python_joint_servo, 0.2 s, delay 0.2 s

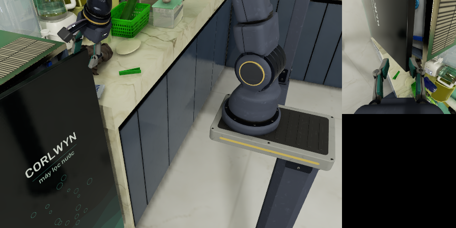R joints 13 16 15 117 -23 20 -63, 573 -17 1054, 48 -6 -87, 87 -12 49, 50. Camera 66 569 1440, 31 -71 -63, -92 -39 -1
arm.servo_j([0.231, 0.282, 0.258, 2.035, -0.394, 0.351, -1.098])
arm.gripper.move(0.050)

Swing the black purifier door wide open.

arm.servo_j([0.289, 0.340, 0.332, 1.849, -0.285, 0.611, -1.211])
